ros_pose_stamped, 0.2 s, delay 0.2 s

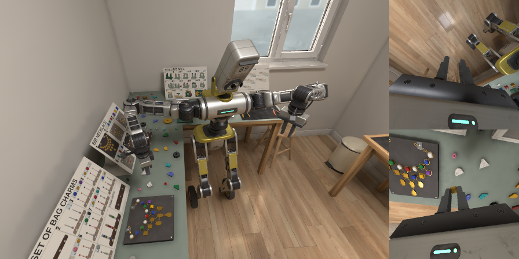R 262 -472 149, 1 0 -100, -98 -20 -1, 15. L 337 214 317, 0 -1 -100, -87 -49 0, 24. Base. Camera 875 -369 877, -76 18 -63, 24 97 -1
right_pose: {position: {x: 0.2619, y: -0.4725, z: 0.1486}, orientation: {x: -0.774, y: 0.633, z: -0.003, w: 0.005}}
right_gripper: {position: 0.0148}
left_pose: {position: {x: 0.3371, y: 0.2143, z: 0.3173}, orientation: {x: 0.863, y: -0.506, z: 0.002, w: 0.003}}
left_gripper: {position: 0.0243}
base: {forward: 0.0000, left: 0.0000, turn_left: 0.000}

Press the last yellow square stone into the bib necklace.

right_pose: {position: {x: 0.2633, y: -0.4736, z: 0.1478}, orientation: {x: -0.774, y: 0.633, z: -0.001, w: 0.003}}
right_gripper: {position: 0.0000}
left_pose: {position: {x: 0.3400, y: 0.2132, z: 0.3166}, orientation: {x: 0.863, y: -0.506, z: 0.000, w: 0.004}}
base: {forward: 0.0920, left: -0.0070, turn_left: -0.151}
